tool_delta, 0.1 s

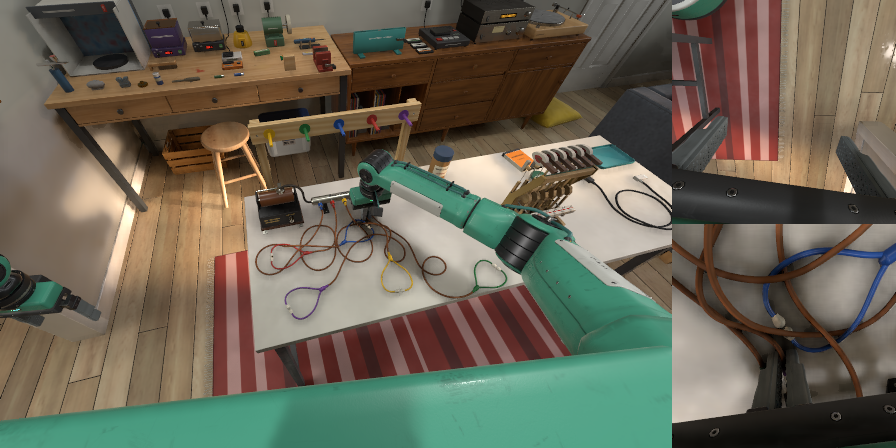R 95 678 564, -3 100 8, -97 0 -26, 6. L -592 615 219, 0 100 0, -99 0 -10, 110. Base. Head -6 52. Camera 691, 0 79 61, 100 0 0

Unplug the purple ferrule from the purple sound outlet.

R501500502500500500494 L500500500500500500500 B500500500 E501501
